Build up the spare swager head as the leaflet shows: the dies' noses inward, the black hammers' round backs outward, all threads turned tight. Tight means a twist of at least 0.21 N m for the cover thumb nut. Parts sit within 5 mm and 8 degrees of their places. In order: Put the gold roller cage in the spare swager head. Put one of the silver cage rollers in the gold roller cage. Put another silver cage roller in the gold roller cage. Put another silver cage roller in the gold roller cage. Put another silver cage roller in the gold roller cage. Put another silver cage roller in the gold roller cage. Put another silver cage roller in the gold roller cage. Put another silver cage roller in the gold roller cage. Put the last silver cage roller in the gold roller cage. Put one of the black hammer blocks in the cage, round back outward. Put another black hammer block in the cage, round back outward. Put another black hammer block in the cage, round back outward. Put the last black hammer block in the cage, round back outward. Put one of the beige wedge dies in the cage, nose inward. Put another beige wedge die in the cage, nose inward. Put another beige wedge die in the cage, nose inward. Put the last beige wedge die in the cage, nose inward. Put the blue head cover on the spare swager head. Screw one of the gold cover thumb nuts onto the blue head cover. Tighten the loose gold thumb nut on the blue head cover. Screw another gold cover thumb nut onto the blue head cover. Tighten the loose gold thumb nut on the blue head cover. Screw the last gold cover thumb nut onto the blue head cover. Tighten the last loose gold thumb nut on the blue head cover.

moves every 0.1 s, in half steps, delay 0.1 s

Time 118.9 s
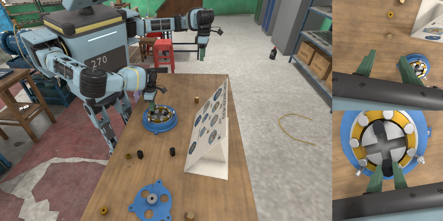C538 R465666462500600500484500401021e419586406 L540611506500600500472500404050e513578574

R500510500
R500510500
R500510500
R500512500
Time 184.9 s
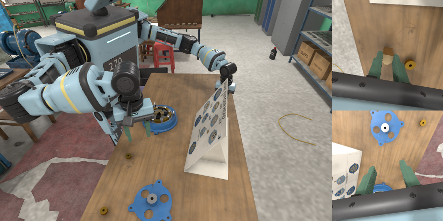C538 R465611354500600500404500472050e390570355 L574675488500600500410500543021e522599540

L430434519500494500500
L414440521500494500500
L400450515502492502500
L388456501502492502500
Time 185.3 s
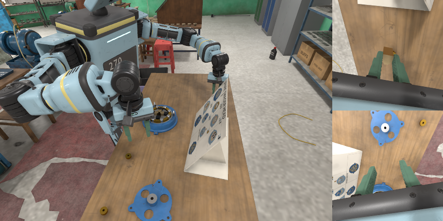C538 R465611354500600500404500472050e390570355 L559662491501600500408501538021e524593557

L378468483500492502500
L376482463500492502500e502500494
L378492449500492502500
L379498443500492500500
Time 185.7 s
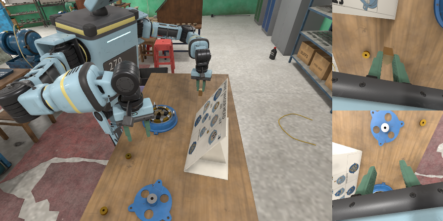C538 R465611354500600500404500472050e390570355 L534655488500600500405500532021e523591563

L377500441500492500500
L377500439500492500500
L379500439500492500500
L381500441500492502500e489520408
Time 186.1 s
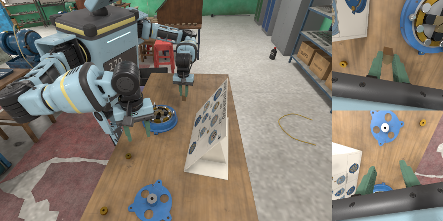C538 R465611354500600500404500472050e390570355 L508654475501600500404501526021e523596550

L385502443500492502500
L390504445500492500500
L404514455500492500500
L432528467498492500500
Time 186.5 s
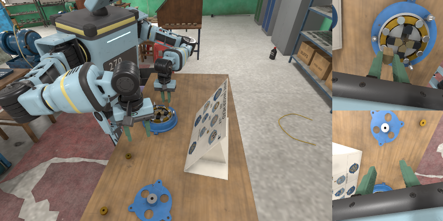C538 R465611354500600500404500472050e390570355 L483655462500600500402500520021e519601529

L464534480498494500500
L486528492500496502500
L498516500
hold
